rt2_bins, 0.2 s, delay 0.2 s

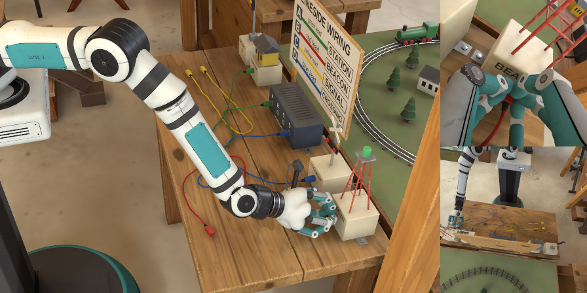R 772 -370 56, 91 -4 -42, -18 -94 -29, 11, tips 0 -13 139, 6 -2 137, 6 9 138, -5 16 141, -13 -9 141. Base. Camera 293 -1124 997, 20 73 -65, 96 -27 0

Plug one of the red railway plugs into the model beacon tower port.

0 119 128 137 134 134 124 230 128 124 130 133 126 130 130 131 130 124 131 130 125 127 129 128 128 128
